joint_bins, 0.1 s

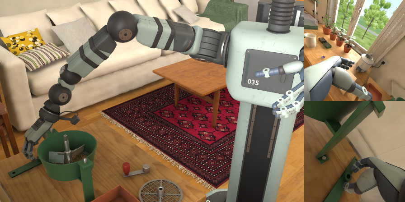R joints 120 37 -36 75 -27 0 -15, 495 -602 30, 0 -5 -100, 94 -33 2, 40, tips 12 14 104, 20 66 105, 5 66 105, -8 34 56. L joints 146 40 79 133 61 12 76, 460 36 381, 41 -83 -38, -80 -53 27, 81, tips 13 10 103, 18 -89 104, 3 -89 105, -11 -90 102. Torso joints 646. Base. Camera 1082 90 668, -79 -39 -47, -45 89 0

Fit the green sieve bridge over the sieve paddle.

126 129 129 127 128 128 128 101 128 129 128 128 127 128 128 127 128 128 128 128 128 128 128 128 128 128 128 255 128 128 128 128 128 128 128 128 128 128 128 128 128 128 128 128
